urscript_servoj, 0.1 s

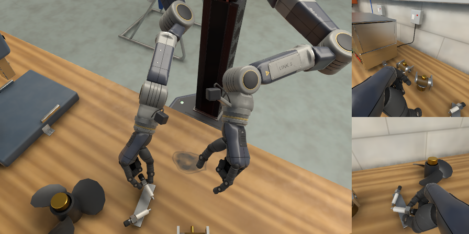R joints -43 69 61 24 -71 -31 75, 728 155 47, 31 56 -77, 87 -49 0, 6, tips 16 33 124, 15 63 125, 7 45 65, -10 42 57, -21 42 52. L joints 54 74 -84 86 31 -62 114, 669 312 144, 56 -33 -76, -51 -86 0, 37, tips 15 -11 124, 15 -83 125, 6 -43 74, -10 -41 66, -22 -39 59. Torso joints 628. Camera 941 388 742, -51 -31 -80, -51 86 -1
servoj([-0.7445, 1.2011, 1.0606, 0.4235, -1.2479, -0.5445, 1.3039]) # right
rq_move(239) # right
set_thumb([0.016, 0.033, 0.124]) # right
set_index([0.015, 0.063, 0.125]) # right
set_middle([0.007, 0.045, 0.065]) # right
set_ring([-0.010, 0.042, 0.057]) # right
set_little([-0.021, 0.042, 0.052]) # right
servoj([0.9401, 1.2966, -1.4720, 1.4971, 0.5327, -1.0742, 1.9940]) # left
rq_move(156) # left
set_thumb([0.015, -0.011, 0.124]) # left
set_index([0.015, -0.083, 0.125]) # left
set_middle([0.006, -0.043, 0.074]) # left
set_ring([-0.010, -0.041, 0.066]) # left
set_little([-0.022, -0.039, 0.059]) # left
set_torso([0.628])

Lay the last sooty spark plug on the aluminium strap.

servoj([-0.7177, 1.1887, 1.0225, 0.3620, -1.2947, -0.5247, 1.4000]) # right
rq_move(255) # right
set_thumb([0.017, 0.038, 0.123]) # right
set_index([0.016, 0.058, 0.124]) # right
set_ring([-0.010, 0.043, 0.057]) # right
set_little([-0.021, 0.041, 0.052]) # right
set_thumb([0.015, -0.010, 0.124]) # left
set_little([-0.021, -0.039, 0.059]) # left
